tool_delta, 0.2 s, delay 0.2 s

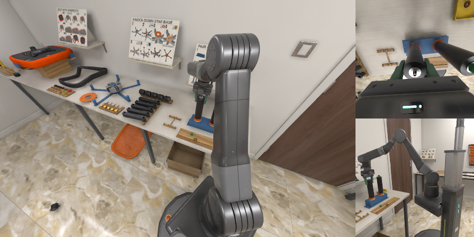R 152 511 662, 0 100 0, 91 0 -42, 51. Base. Camera 744, 0 72 70, 100 0 0

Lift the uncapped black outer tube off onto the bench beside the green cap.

R500500472500500500489
